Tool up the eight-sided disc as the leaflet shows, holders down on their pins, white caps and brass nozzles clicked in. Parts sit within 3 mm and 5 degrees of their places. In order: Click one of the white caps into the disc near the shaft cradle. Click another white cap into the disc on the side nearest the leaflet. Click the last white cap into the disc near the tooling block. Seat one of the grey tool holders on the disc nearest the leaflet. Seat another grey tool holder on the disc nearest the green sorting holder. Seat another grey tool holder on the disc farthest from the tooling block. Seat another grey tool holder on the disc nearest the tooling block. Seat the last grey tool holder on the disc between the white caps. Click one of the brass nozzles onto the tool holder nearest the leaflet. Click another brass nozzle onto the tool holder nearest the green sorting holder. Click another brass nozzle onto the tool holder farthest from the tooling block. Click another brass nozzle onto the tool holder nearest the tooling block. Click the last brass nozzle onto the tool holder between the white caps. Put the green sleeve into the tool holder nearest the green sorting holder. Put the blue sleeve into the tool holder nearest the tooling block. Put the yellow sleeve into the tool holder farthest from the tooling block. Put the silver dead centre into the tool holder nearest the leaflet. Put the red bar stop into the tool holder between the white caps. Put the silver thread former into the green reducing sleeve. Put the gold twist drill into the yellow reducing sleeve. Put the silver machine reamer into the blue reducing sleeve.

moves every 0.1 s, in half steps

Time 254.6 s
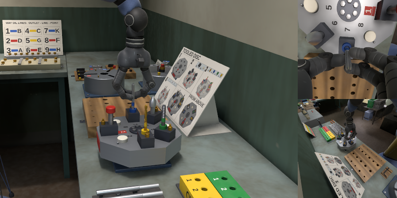C519 R490593522498600499403497475000t500486659i515512661m485505657e401476467

R499476501t500496500i500504500m500504500
R497458503t500496500i500504500m500505500
R497432500t500490499i500510499m500514501
R497412494t500484501i500516499m500521502
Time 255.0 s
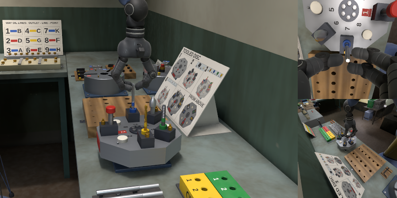C519 R490582522498600499403498475014t500479659i515518661m485513658e398472469

R498400486t500480503i500522505m500528508
R499400479501500499500t500482510i500519510m500522511
R500402467t500487510i500513509
R500408453i500508506m500509507
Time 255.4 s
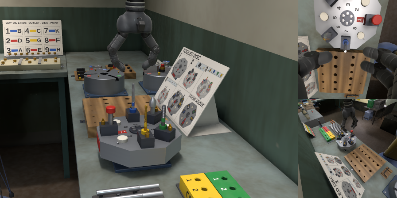C519 R490561517499600500403499474059t500458669i515540670m485539669e389463473

R500420436499500499500t500497503
R501436425
R503458415499500499500i500500501
R503478415
